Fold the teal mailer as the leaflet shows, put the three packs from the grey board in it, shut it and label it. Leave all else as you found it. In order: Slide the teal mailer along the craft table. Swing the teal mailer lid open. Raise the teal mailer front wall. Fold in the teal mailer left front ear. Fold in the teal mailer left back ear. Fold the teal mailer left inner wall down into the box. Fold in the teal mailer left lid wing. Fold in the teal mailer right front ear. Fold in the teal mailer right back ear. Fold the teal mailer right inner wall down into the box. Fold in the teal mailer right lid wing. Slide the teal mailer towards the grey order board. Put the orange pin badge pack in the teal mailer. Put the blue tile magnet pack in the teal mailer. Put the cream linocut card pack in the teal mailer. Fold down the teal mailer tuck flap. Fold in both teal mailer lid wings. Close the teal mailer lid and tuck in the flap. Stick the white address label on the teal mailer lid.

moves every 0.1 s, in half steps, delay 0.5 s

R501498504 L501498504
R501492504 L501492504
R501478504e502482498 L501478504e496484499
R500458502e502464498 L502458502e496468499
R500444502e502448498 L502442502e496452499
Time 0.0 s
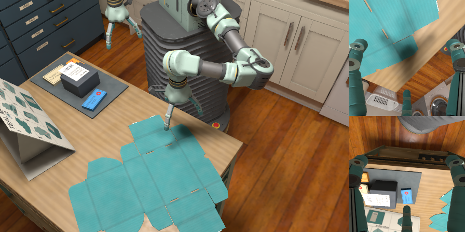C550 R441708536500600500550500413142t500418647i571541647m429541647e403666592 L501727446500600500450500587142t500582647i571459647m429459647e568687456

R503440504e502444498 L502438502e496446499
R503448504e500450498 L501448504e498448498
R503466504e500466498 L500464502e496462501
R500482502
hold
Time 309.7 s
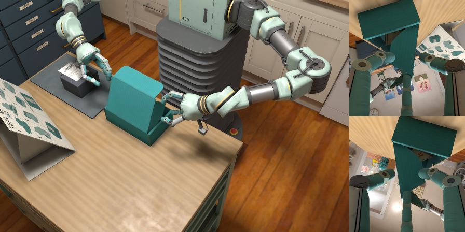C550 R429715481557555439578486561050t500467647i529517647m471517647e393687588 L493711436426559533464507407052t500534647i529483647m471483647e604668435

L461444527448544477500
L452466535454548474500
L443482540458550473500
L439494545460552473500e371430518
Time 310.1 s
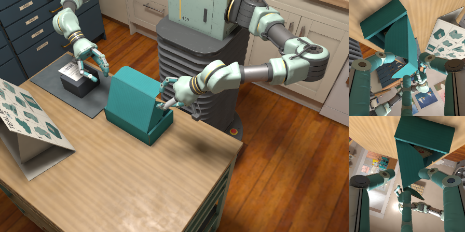C550 R428713482557555439578486561050t500467647i529517647m471517647e393686588 L489699438438574525447484417052t500534647i529483647m471483647e596654434

L436500547460552473500
L436502549460552473500
L436504551460552471500
L436508551462552471500
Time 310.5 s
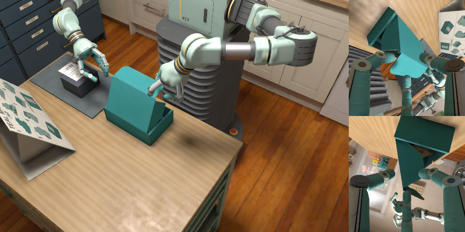C550 R428712482557555439578486561050t500467647i529517647m471517647e393686588 L483692442454587518425473439052t500534647i529483647m471483647e581641435

L438512549464552471500
L440518547467554468500
L443526544473552467500
L462536533481538476500
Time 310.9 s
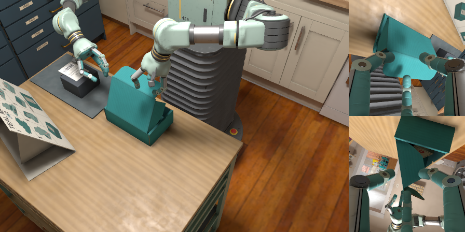C550 R428712482557555439578486561050t500467647i529517647m471517647e393685588 L473693449472596509408475469052t500534647i529483647m471483647e560631440

L481546523
L499554510
L507556507
L511556509496500503500
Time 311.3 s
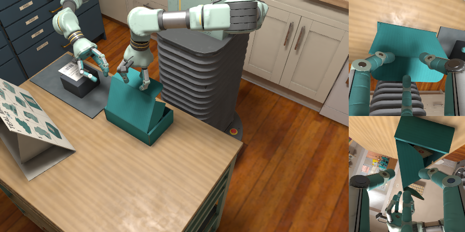C550 R428713482557555439578486561050t500467647i529517647m471517647e393685588 L462697457491599495400492504052t500534647i529483647m471483647e539626449

L512556513493500505500
L517552522482500513500
L524546531470500520500
L534548540465500525500t500499500i498498500
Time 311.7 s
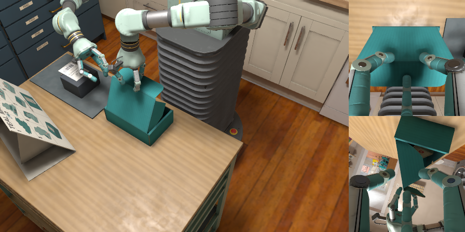C550 R428712482557555439578486561050t500467647i529517647m471517647e393685588 L461705459494600492401495510051t500534647i529483647m471484646e532628451

L532542540462500529500
L529542536460500530500
L527544533460500530500m503501500
L522544529460500530500
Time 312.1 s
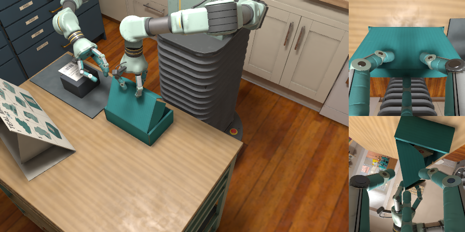C550 R428713482557555439578486561050t500467647i529517647m471517647e393685588 L463712461490598485401491511054t500535647i530484647m469482647e532630450

L520544528460500530500m504501499e424508551
L518548526460500530500m505501499e407520559
L517548524463502527500e402532566
L513540518484502514500e440532532
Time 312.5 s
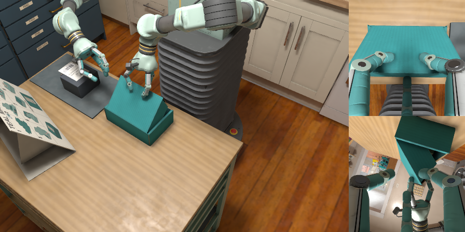C550 R428712482557554439578486561050t500467647i529517647m471517647e393685588 L467720467473588461404477515054t500534647i530483647m468482647e529627454

L510526513506500497500i498499499m505501499
L507516507524500485500m505502499
L507510505533500477500i496500499
L507506505528500482500m499500500
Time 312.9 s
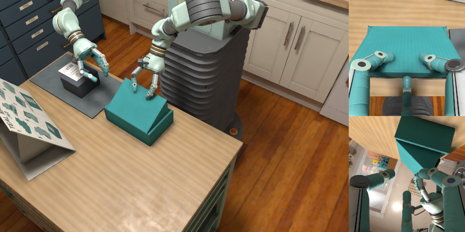C550 R428713482557555439578486561050t500467647i529517647m471517647e393686588 L469726470462575446407468520054t500534647i530483647m469482647e517629463

Lt500499500
Li496499500m497500501
hold
Li495499499
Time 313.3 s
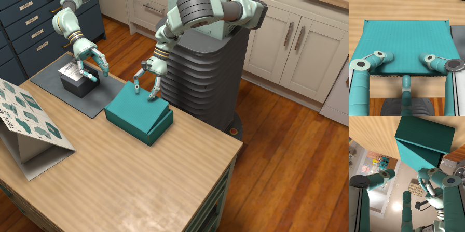C550 R428713482557555439578486561050t500467647i529517647m471517647e393685588 L470730471465580451406470518051t500534647i531483646m473483646e517631460

hold
Lt500501500i494499499
hold
R504496499
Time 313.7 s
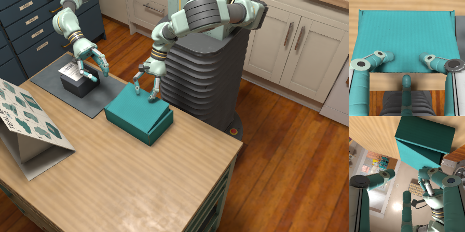C550 R428712482557555439578486561050t500467647i529517647m471517647e393685588 L471730472469585457405474516053t500534647i531483647m471483647e520632457

Li494498500
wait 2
Li494499499
hold
R500490502t500506500i496497500m505497500 L502500502505500495500t500492500i491504499m507504500
R493476509 L502502502515500488500t500497500i496502499m504502499
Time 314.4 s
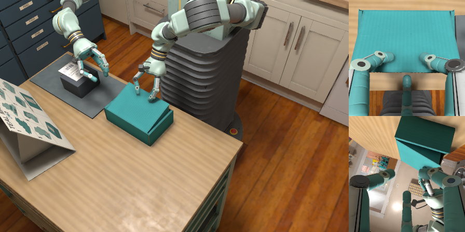C550 R428712482557555439578486561050t500467647i529517647m471517647e393685588 L471730472469585457405474516053t500534647i530483647m470483647e520632457

R473466524491494509500i495497500m505497500 L502502502526500482500t500488496i484509494m516509494
R444466546475480528500t500504500i495498500m505497500 L502504500533500477500t500477490i470517484m529516484
R416472566460468546500t500506498i493497498m507496497 L502506502537500475500t500469484i461521474m536521475
R400474580449460557500t500502500i498499500m502499500 L502508502537500475500t500477488i472515480m527515481
R393476587446456564500i499499500 L502512502537500475500t500489496i486507493m516509491
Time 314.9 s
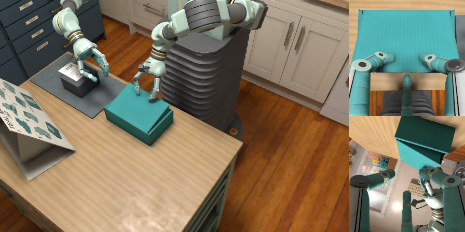C550 R428712482557555439578486561043t500471647i526515647m474515647e393685588 L471731472471586459404475516044t500530647i526485647m474486647e521632457

R393476587444454566500 L502516502537500477500t500493499i490504497m512505496
R393478587445454568500 L502520500533500477500t500513508i515489511m486490510
R393476587445454568500 L502524500532500480500i515489509m486490508
R393476587447454570500 L502524500524500485500t500512505
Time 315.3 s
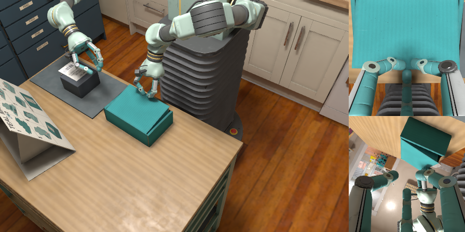C550 R419707489555555437572506569032t500476646i521512646m480512646e394683597 L471732472481594473402484513000t500510638i504499635m494499636e526635452

R391476588449454570500 L502516500t500508502
R391476586449454572500 L502498500t500505500
R393476585449454572500 L504476499502500498500t500506500
R393476585449454573500 L504454499i503498502
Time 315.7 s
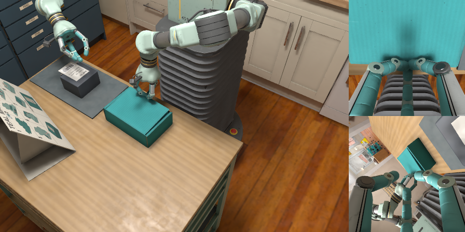C550 R401704502551555434544549575033t500475647i521512646m479513647e396681608 L471735473494599491401495511006t500513643i508496641m491496642e527641448

R393476587451454573500e497482496 L502434500t500501501i502499501
R409478575458460564500e494486487 L504424497503488504500t500498501i501500500e525454507
R442484550472474544500 L509416495510464511500
L517414479516442516500
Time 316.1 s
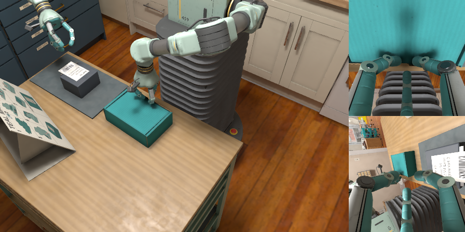C550 R383701516548554431502578563033t500475647i521512646m478513647e397679613 L471736473500600500401500510028t500522645i518490646m480489647e528644446

R495496507 L533424459523426519500
L548436437527422519500
L556446426531420518500
L560450421532420516500
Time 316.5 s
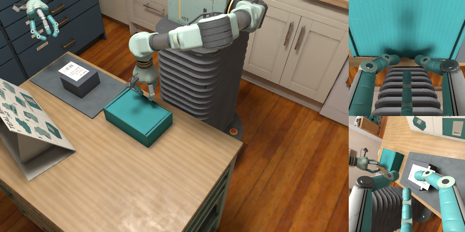C550 R366698529544553428460584537033t500475647i521512646m478513647e397676613 L471727473500600500400500508031t500524646i520489647m480489647e532637447

L560452419534420514500
L560454419538422511500
L559454417540422509500
L561454417543424506500
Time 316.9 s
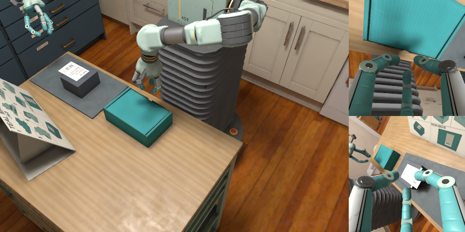C550 R364697531543553427453582533033t500475647i521512646m478513647e397676613 L476716467488599510405491469030t500523646i520489646m480489647e550635440

L561454417545426504500
L562454419547428504500
L560454419549428503500e579526503
L553460430543438502500
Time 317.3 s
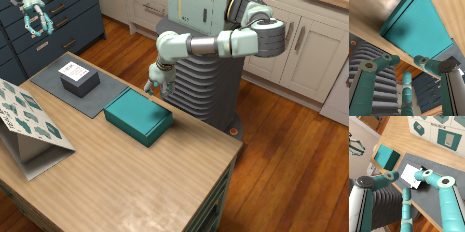C550 R364697531543553427453582533033t500475647i521512646m478513647e397676613 L484708454474594520428495431030t500523646i520489646m480489647e571640435

L536472453531458502500
hold
hold
hold
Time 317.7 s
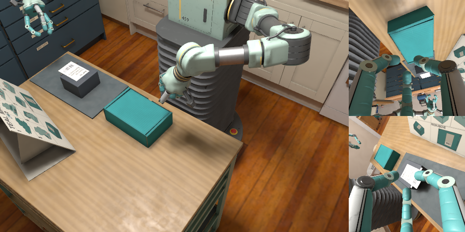C550 R364697531543553427453582533033t500475647i521512646m478513647e397676613 L493701441461587529461513409030t500523646i520489646m480489647e587645435

hold
hold
hold
L504498501
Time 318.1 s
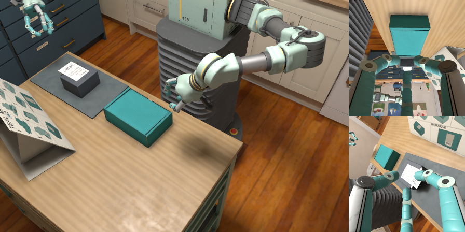C550 R364697531543553427453582533033t500475647i521512646m478513647e397676613 L498697434453582534483529406030t500523646i520489646m480489647e593647436

L506498501
hold
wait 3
R504504501e497510492 L502506500e492506499
R504518501e497524492 L502520500e492520499
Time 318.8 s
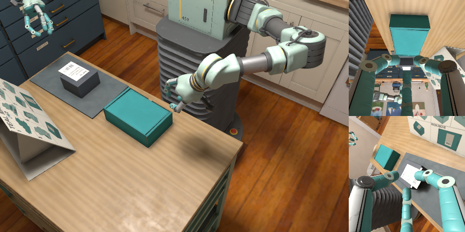C550 R364697531543553427453582533033t500475647i521512646m478513647e397676613 L498697434453582534483529406030t500523646i520489646m480489647e593647436

R504538501e497542492 L502540500e492540499
R504556499e497556492 L502556502e494558497
R504566499e499562494 L502566502e495564497
R504562499e499560494 L504562501e495562497
R504556501500500500500e497556494 L504556501e495558497
R504548501e497552492 L504548501e496552499
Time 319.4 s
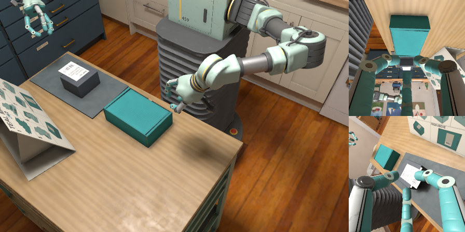C550 R364699531543553427453582533033t500475647i521512646m478513647e397679613 L498699434453582534483529406030t500523646i520489646m480489647e593649436

R504546501e497552492 L502548502e494552499
R502544500e497554492 L502546500e494552499
R502536500e497552490 L502538500e492548501
R502522500 L502524500e496534501
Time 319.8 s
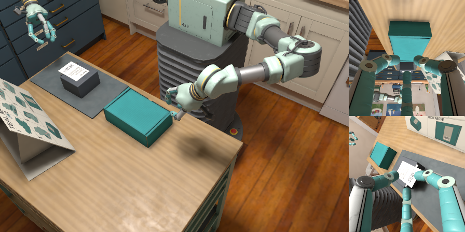C550 R364709531543553427453582533033t500475647i521512646m478513647e397688613 L498709434453582534483529406030t500523646i520489646m480489647e593659436

hold
hold
L504498501
hold
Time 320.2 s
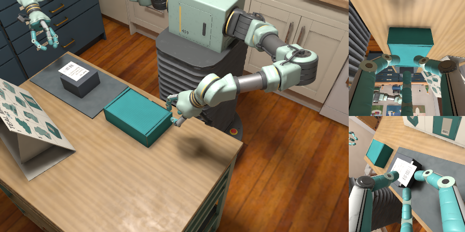C550 R364718531543553427453582533033t500475647i521512646m478513647e397696613 L498718434453582534483529406030t500523646i520489646m480489647e593667436

hold
R513530494
R524562485500498500500
R535586479
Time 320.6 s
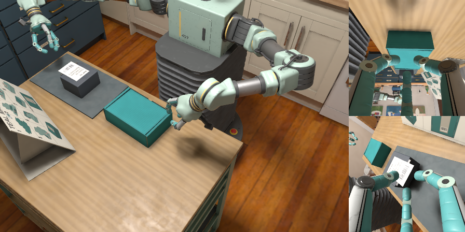C550 R364719531543553427453582533033t500475647i521512646m478513647e397698613 L498719434453582534483529406030t500523646i520489646m480489647e593669436

R543588472
R550570469
R556548466
R556526466500500502500
R550510469
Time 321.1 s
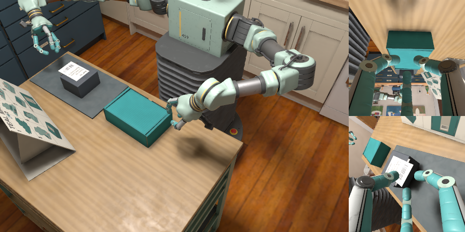C550 R366725529543553428453582533033t500475647i521512646m478513647e397700614 L498719434453582534483529406030t500523646i520489646m480489647e593669436

R535502479
hold
hold
hold
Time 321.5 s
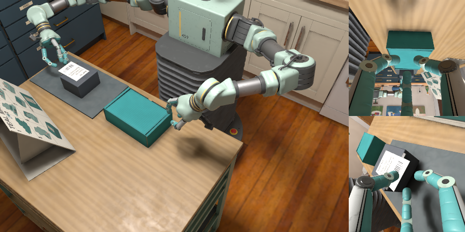C550 R373736524544553428453582532033t500475647i521512646m478513647e398703617 L498719434453582534483529406030t500523646i520489646m480489647e593669436

hold
hold
hold
hold
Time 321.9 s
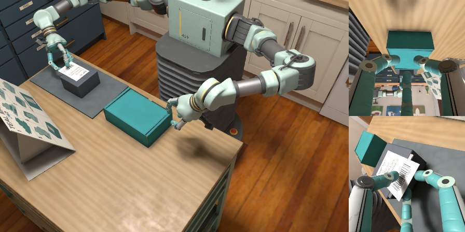C550 R379737521543554428453582533033t500475647i521512646m478513647e399703617 L498719434453582534483529406030t500523646i520489646m480489647e593669436

hold
Rt500505500i496498500m505497500
R500496500
Rt500505500i496498500m505497500
Rt500505500i496498500m505497500
Rt500505500i496498500m505497500
Rt500505500i496498500m505497500
Rt500505500i496497500m506497499
Rt500505500i496497500m505497499
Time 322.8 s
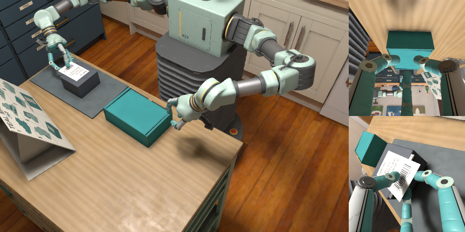C550 R378737521544554428453582533025t500479647i518511647m482510647e399703617 L498719434453582534483529406030t500523646i520489646m480489647e593669436

Ri496497500m505497500
Rt500500499i495497499m504497500
R504498501i494496499m504497500
Ri494496499m504497500
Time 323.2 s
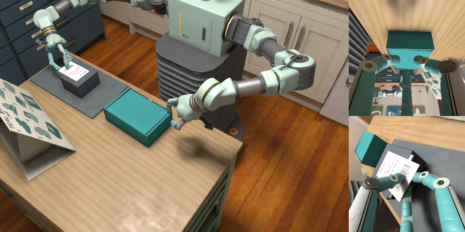C550 R378737521544554428453582533015t500485647i514508647m487507647e399703617 L498719434453582534483529406030t500523646i520489646m480489647e593669436

Ri494496499
Ri493495499
Ri496497498m502499499
Rt500505498i490494494m508496495
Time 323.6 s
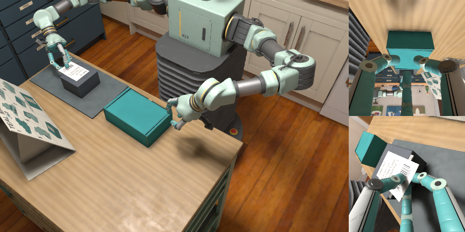C550 R378737521543554428453582533008t500486647i512507648m493504647e399703617 L498719434453582534483529406030t500523646i520489646m480489647e593669436

Rt500510495i484491489m514493490
Rt500513493i481490487m517491488
hold
Rt500512494
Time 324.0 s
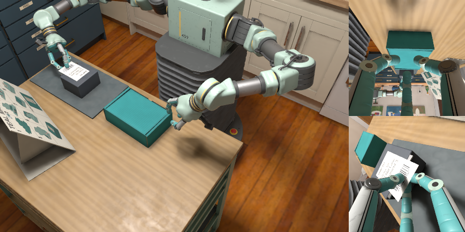C550 R378737521543554428453582533005t500486647i510506649m495502647e399703617 L498719434453582534483529406030t500523646i520489646m480489647e593669436

R502498502m515492489
R502496502t500511495
hold
hold
